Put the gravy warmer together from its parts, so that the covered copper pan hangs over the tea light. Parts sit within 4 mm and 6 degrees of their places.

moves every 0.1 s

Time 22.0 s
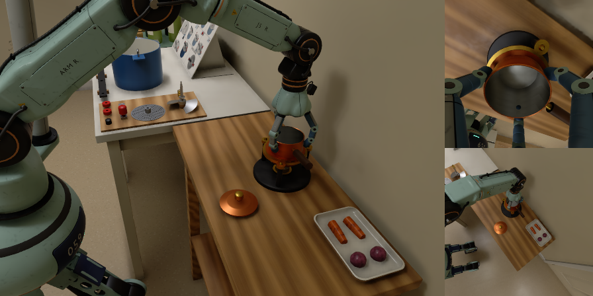C534 R541622448500600500530500405084t500448647i542524646m458524647e466528417

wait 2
Rt500510499i486492498m514493498
Rt500499500i500500501m500500501
Rt500498500i502501500m498501500
Rt500496500i503502500m497502500
R499498500t500493500i507504499m493504499
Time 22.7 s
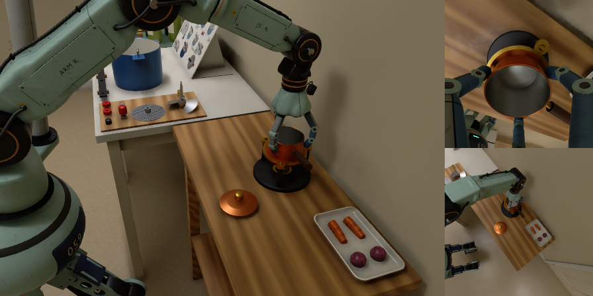C534 R541622448500600500530500405089t500445647i545526647m455525647e466528417

R499495500
R498487499t500498500i504503500
R495478495t500501500
R485475485
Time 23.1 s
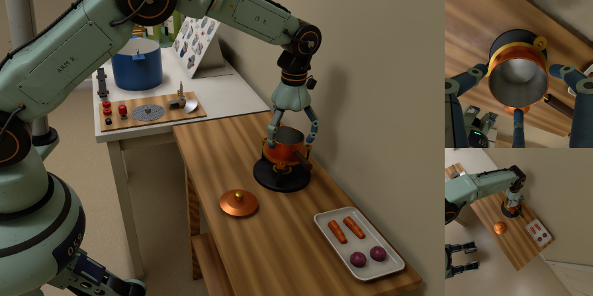C534 R540617447500600500530500405101t500441647i551529646m450529646e464525416

R473479474
R466494467
R463511464
R464523465
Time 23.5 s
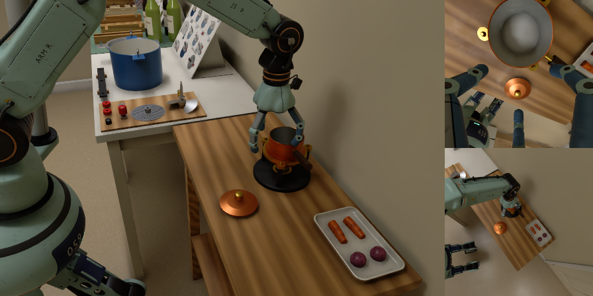C534 R526614433500600500530500405101t500441647i551529647m449529646e453511408

R466528467
R468532469
R472534473
R479532479
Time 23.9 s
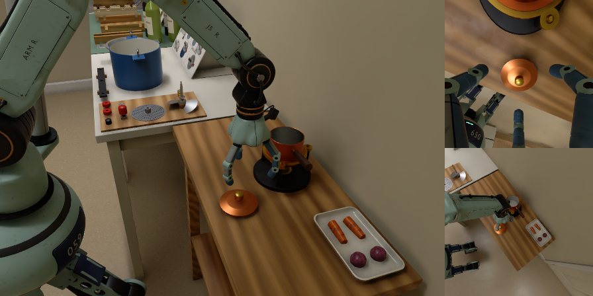C534 R513628420500600500530500404101t500441647i551529647m449529646e450508403

R487525487
R493515494
hold
hold
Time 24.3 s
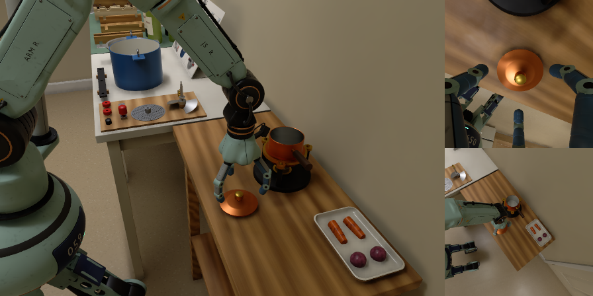C534 R509635416500600500530500404101t500441647i551529647m449529646e451509402

hold
hold
R502504500t500507500i495497500m506497500
R504509500t500513500i490494500m511494500
R504511500i490494500m511494500
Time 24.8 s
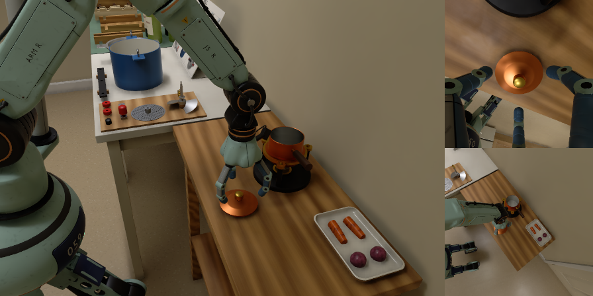C534 R510637416500600499530500404085t500450647i544526647m456525646e453510402

R502511500i490494500m511494500
R501510500t500509500i490494500m511494500
R500509500t500511500i490494500m510494500
R500507500t500512500i490494500m510494500
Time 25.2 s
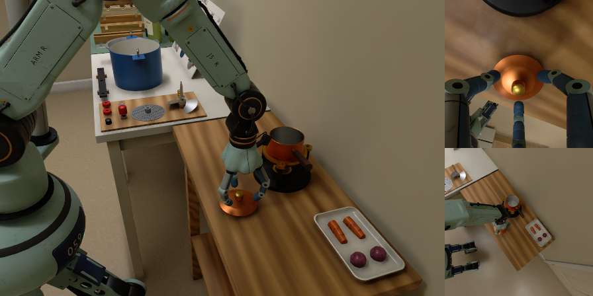C534 R510641416500600499530500404059t500462647i533519647m468518646e455512403

R500505500t500512500i489494500m510494500
R500503500t500512500i489494500m510494500
Rt500512500i489494500m510494500
Rt500512500i489494500m510494500
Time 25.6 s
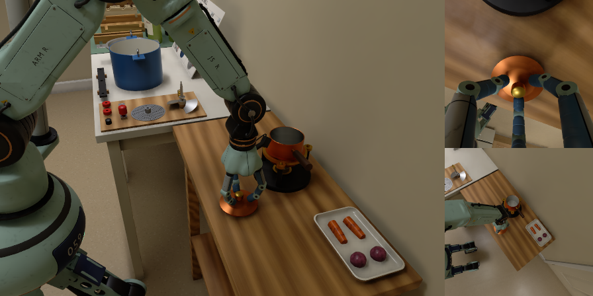C534 R511642416500600499530499404031t500477647i520512647m480511647e456513403

Rt500512500i489493500m511494500
Rt500502499i497498499m503499499
Rt500505497i493496496m508496496
R501498500t500510494i488493492m513492491
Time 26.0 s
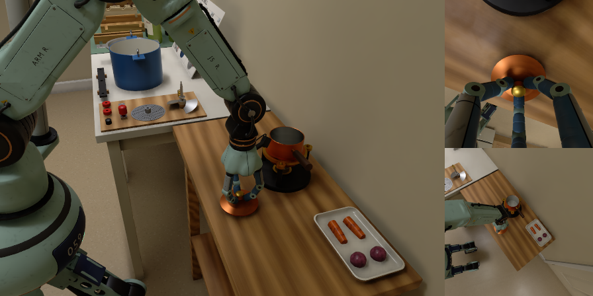C534 R511642416500600499530499404018t500483646i514508646m485509646e456513403

R501489501
R501477502
R504464504m511493494
R508455508t500510495i488494493m512492493
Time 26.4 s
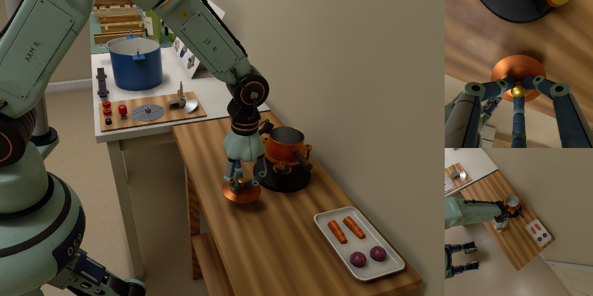C534 R512630418500600500530499404017t500483646i514508645m486508645e452509402

R513452514t500512494i486493492m514491492
R518455519t500513494i484491491m515490491
R524460523t500514493i484491490m516489490
R528465528
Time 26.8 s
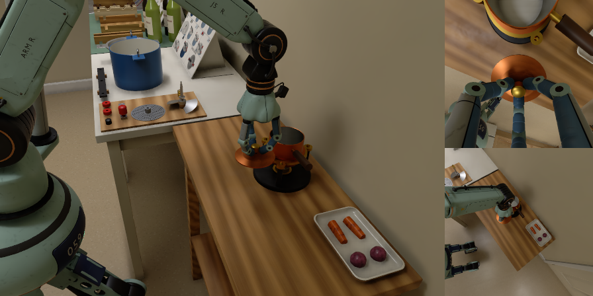C534 R521611427500600499530499404016t500484645i513508645m486508645e447506404

R531472531
R534478534
R535486536
R534494534
